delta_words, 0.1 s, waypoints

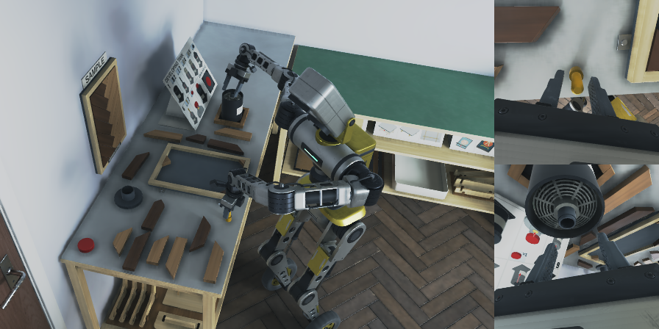R 4 1334 1923, -34 87 -36, 73 0 -68, 63. L 22 1454 1267, -12 99 6, 46 0 89, 39. Base. Camera 1506, 4 68 73, 100 -6 0

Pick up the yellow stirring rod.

R left 58 up 4 near 86 tipaway 0 open 15 L up 2 tipaway 0 close 30 B500500500
